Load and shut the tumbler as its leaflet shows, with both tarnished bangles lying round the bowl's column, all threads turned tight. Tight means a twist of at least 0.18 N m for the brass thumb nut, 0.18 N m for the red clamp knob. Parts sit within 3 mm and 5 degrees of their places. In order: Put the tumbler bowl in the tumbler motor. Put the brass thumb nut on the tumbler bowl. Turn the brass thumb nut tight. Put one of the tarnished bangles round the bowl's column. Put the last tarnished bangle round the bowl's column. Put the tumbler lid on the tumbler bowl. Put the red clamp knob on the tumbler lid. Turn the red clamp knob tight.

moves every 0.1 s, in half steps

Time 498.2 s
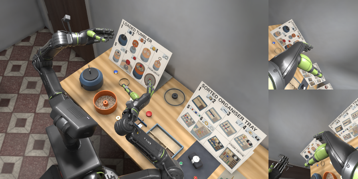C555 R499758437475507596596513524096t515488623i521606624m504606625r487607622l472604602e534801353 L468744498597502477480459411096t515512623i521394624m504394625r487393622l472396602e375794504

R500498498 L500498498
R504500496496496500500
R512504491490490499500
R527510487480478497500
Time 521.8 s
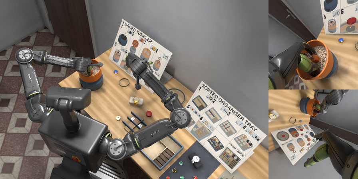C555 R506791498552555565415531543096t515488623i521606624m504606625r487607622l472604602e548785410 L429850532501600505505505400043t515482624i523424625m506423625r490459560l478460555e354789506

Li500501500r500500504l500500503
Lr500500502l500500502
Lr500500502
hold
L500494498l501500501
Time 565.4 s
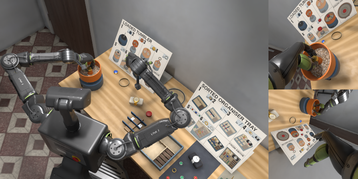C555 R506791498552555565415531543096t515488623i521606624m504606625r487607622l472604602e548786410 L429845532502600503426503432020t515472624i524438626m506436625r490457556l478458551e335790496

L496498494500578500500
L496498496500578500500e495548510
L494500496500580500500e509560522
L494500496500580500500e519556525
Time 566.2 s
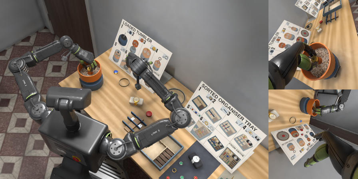C555 R506791498552555565415531543096t515488623i521606624m504606625r487607622l472604602e548786410 L429845531504600499404504527020t514472624i524438625m506436625r490457556l478458551e340805503

hold
hold
L494500496t502487497i499508497m499510496
Lt501494499i500504499m500504499
Lt500501500i500499500m500499500
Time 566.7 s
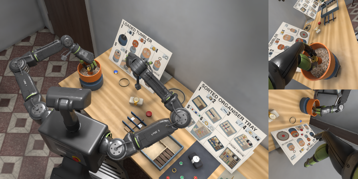C555 R506791498552555565415531543096t515488623i521606624m504606625r487607622l472604602e548786410 L429845531504600499405505530020t513473624i524439625m506436625r490457556l478458551e341805503

Lt500503500i500497500m500498500
Lt500505500i499495500m500496500
hold
Lt500501500
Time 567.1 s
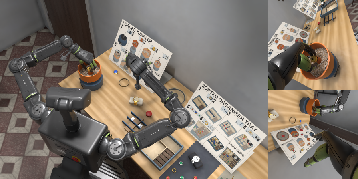C555 R505791498552555565415531543096t515488623i521606624m504606625r487607622l472604602e548786410 L428845531504600499405504530030t513477624i523434625m506431626r490457556l478458551e341805503

Li500499500m500499499
hold
L500496498500484500500
L500496500500460500500t501500500i500497500r500500501l500500501
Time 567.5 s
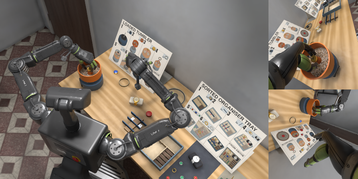C555 R506791498552555565415531542096t515488623i521606624m504606625r487607622l472604602e548786410 L428845531504600499402504521030t513477624i523433625m506430625r490457556l478458551e340805503

L500496500502440500500r500501502l500502504
L500496498502426500500r500503503l500501503
L502496496500418498500t501500500r500503503l500500503
L504496496500418498500r500502503l501500502
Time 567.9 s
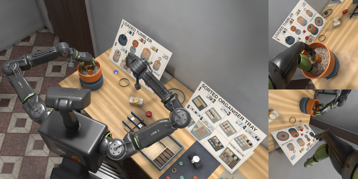C555 R505791498552555565415531543096t515488623i521606624m504606625r487607622l472604602e548786410 L428845531504600501406504467032t514477624i523430625m506430625r490460560l478459555e333804498

L504496496500418498500l500500502e498482496
L502496498500416500500r500500502
L504496498500412500500r500500502l500500501
L504498498500408500500
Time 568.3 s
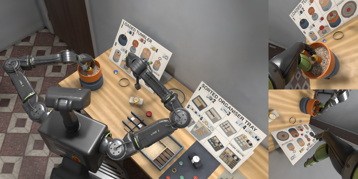C555 R505791498552555565415531543096t515488623i521606624m504606625r487607622l472604602e548786410 L428845531502600503444504418032t514477624i523430625m506430625r490461562l478459556e336800499

L504496498500402498500r500500502
L504496500500394498500l500500501
L504498500500390500500r500500502e610470540
L504500498498390502500r500499502l501502503e618460530
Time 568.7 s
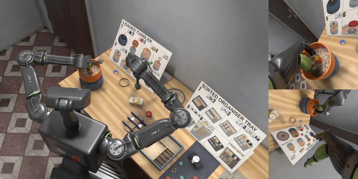C555 R506791498552555565415531543096t515488623i521606624m504606625r487607622l472604602e548786411 L429845532500600504518504402032t514477624i523430625m506430625r490461564l478459557e353795507

L504500498498390502500e617438512
L502498498498394502500t501496501i500505500m500504501e610424494
L498496498498412502500e588440489
L498496498500440500500t500496500i500505500m500505500
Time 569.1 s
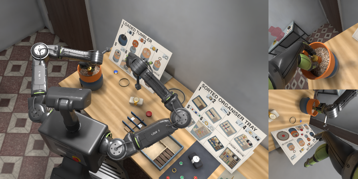C555 R506791498552555565415531543096t515488623i521606624m504606625r487607622l472604602e548786410 L429845532497600503577504436026t515473625i523433626m506432626r490460566l479461560e375782508

L498498498500488500500t500494500i500500499m500500499
L498498496500534500500t500496499i500503499m500503499
L500496496500574500500t501493498i500505499m500505498r500500497l500500498e443494491
L498496496500598500500t500493498l501500497
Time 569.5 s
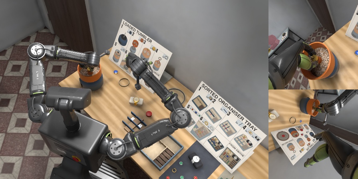C555 R506791498552555565415531542096t515488623i521606624m504606625r487607622l472604602e548786410 L429845532498600503553504415021t515470624i524434625m506433625r490460564l479461558e371781507

L498496496500608500500i499506499m500506498r500500497
L498496496502610500500r500500497l501499497e391524478
L498496496502610500500r500500497
L498496496502608500500m500505499r500500497l500500498
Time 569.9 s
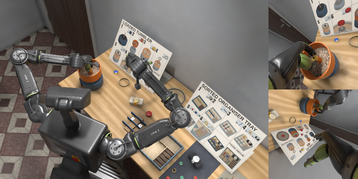C555 R505791498552555565415531542096t515488623i521606624m504606625r487607622l472604602e548786410 L428845532500600504475504403021t515470624i524434626m506434625r490460561l479460555e348786503

L498496496502600500500r500500497l500500498
L498496496502592500500e438532471
L498496496500584500500r500499498l500499498
L498496498500578500500
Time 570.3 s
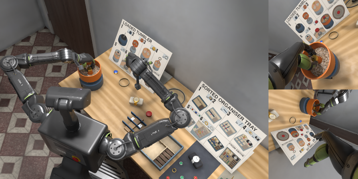C555 R505791498552555565415531543096t515488623i521606624m504606625r487607622l472604602e548786410 L428845531502600503425504434021t515470624i524434626m506433626r491460558l479460553e334793497

L498498498500576500500
L498498498498576500500r499499499l500499499
L498498498498578500500e515536519
L498498498498580500500e528548529
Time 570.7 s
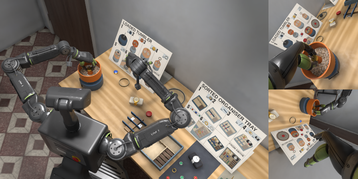C555 R506791498552555565415531543096t515488623i521606624m504606625r487607622l472604602e548786410 L428845532503600501400503492021t515470624i524434626m506434626r490459557l478459552e334799498

L498498496498572500500r500499499l500499499e532546528
L498498496498558500500t500495499i499504499m500505498
L498498496498520500500t500498499i500502499m500502499
L498498494498476500500t500501500i500499500m500499500r500501501l500501501
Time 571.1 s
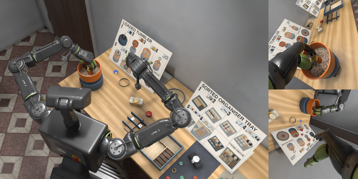C555 R506791498552555565415531542096t515488623i521606624m504606625r487607622l472604602e548786410 L428845532504600499402504520022t514471624i524435625m506433626r490458556l478458551e340805503

L498498494500442500500t501502500i500497500m500497500
L500496496500422500500t501504500i500495500m500495500
L502496498500416498500t501504500
L502498498500418498500t500503500i500497500
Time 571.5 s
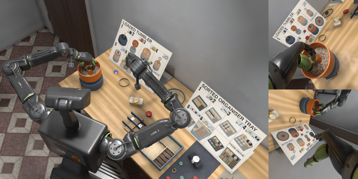C555 R505790498552555565415531543096t515488623i521606624m504606625r487607622l472604602e548786410 L428845531504600501406504466031t515475624i524430625m506428626r490459557l478459552e333804498

L504498498500418498500t500502500i500499500m500501500r500500502l501500502e500478496
L504496498500416500500r500501504l500500503
L504496496500412500500t500501500l501502505
L504498498500408500500i500501500r500500506l500501503
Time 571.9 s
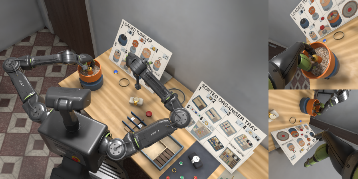C555 R505791498552555565415531543096t515488623i521606624m504606625r487607622l472604602e548786410 L428845531502600503445504417032t515476624i524429625m506429626r490460561l478460556e336799499

L504498498500400500500m500500499r500500504
L504498498500392500500r500499503l500500502
L504498498500390500500r500500502
L504500498498390500500e616462528
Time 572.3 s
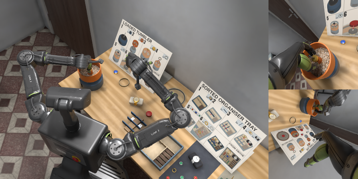C555 R506791498552555565415531543096t515488623i521606624m504606625r487607622l472604602e548786411 L428845532500600504509504401032t515476624i524430625m506429625r490459565l478460558e354795508

L504500498498388500500l501500501e617434510
L502498498498394502500e610424494
L500496498498414502500e587438487
L498496498500438502500e559458487
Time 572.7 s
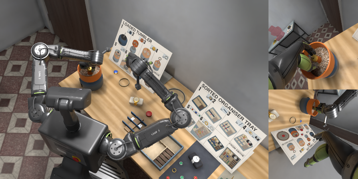C555 R506791498552555565415531543096t515488623i521606624m504606625r487607622l472604602e548786410 L429845532497600503578504437032t515476624i524430625m506429625r490460566l479460559e375781508

L498498498500466500500
hold
hold
hold
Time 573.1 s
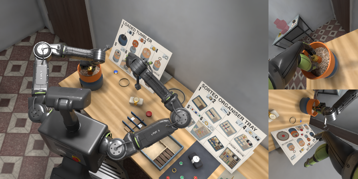C555 R506791498552555565415531543096t515488623i521606624m504606625r487607622l472604602e548786410 L429845532497600503583504445032t515476624i524430625m506429625r490460566l479460559e379779507

Lt500496500i500505500m500504500e504492496
L500498500498506500500
L500496498498524500500t500496500i500505500m500504500e490488495
L500496498500546500500t500496500i500500499m500499500
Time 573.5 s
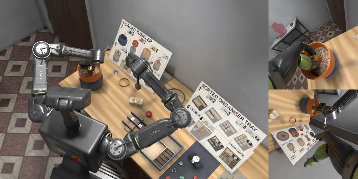C555 R506791498552555565415531542096t515488623i521606624m504606625r487607622l472604602e548786410 L429845532496600502576504435024t515472624i524433626m506432625r490460566l479460559e378777506

L500496498502574500500m500499500
L498496496502598500500t500501500i500502500m500501500e413502489
L496496496500608500500t500497499i499505500m500504499r500500499
L496496496500610500500t500493498i499506499m500505499r500500497l500500497
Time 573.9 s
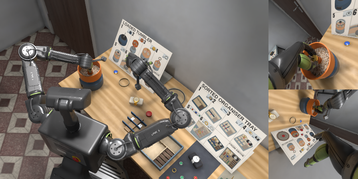C555 R506791498552555565415531543096t515488623i521606624m504606625r487607622l472604602e548786410 L429845532498600503524503403023t515471624i524434626m506432625r490460566l479460559e361778504

L498496496502610500500e385538476
L496496496502608500500i499505499m500505499r500500497
L496496496500596500500r500500497l501499498
L496498498500586498500l501499498e439538475
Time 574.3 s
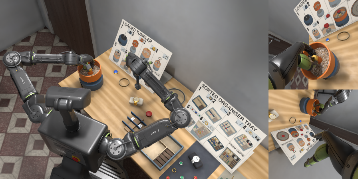C555 R505791498552555565415531542096t515488623i521606624m504606625r487607622l472604602e548786410 L428845531501600503449503414021t515470624i523434626m506433626r490460562l479460556e340787499

L498498498500582498500r500500497l500499498
L496498498500578500500
L498498498500576500500r500499497l500500498
L498498498500574500500e499546512
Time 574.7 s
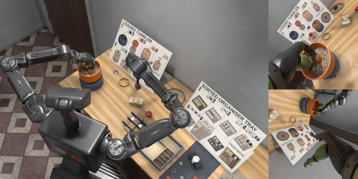C555 R506791498552555565415531543096t515488623i521606624m504606625r487607622l472604602e548786410 L428845531503600502407503463021t515470624i523435626m506433626r490459558l479459553e333793496

L496498498498578500500m500504498r500499498l500499498e507556520
L496500498498580500500r499499498e526554529
L498498498498574500500e538544532
L498498498498562500500t500495499i500505499
